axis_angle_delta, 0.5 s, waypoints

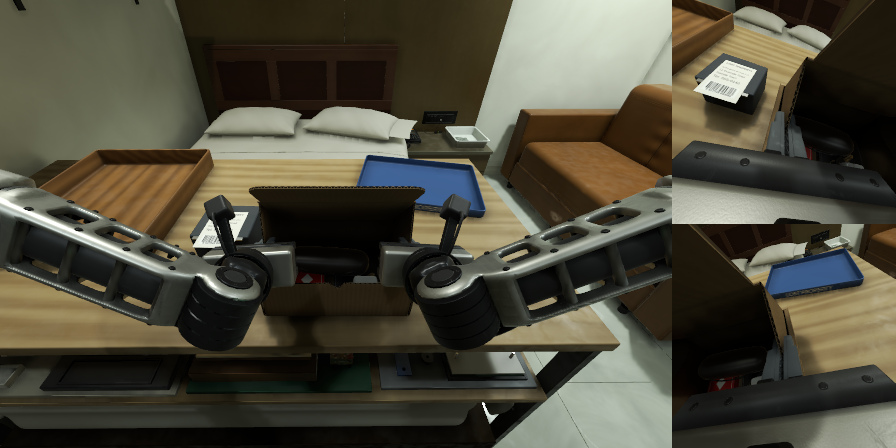R 478 -104 968, 89 1 -45, -1 -100 -4, 2. L 472 123 968, 89 4 -45, 7 -100 5, 2. Base. Head 2 39. Camera 126 2 1290, 78 2 -62, 3 -100 0

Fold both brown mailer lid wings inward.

right position: 0.0 -0.3 -0.1; gripper: 3.3
left position: 0.0 -0.1 0.0; rotation: 0.12 0.92 -0.37 0.4; gripper: 0.0
base: 0.0 0.0 0.0
head: 0.1 0.0
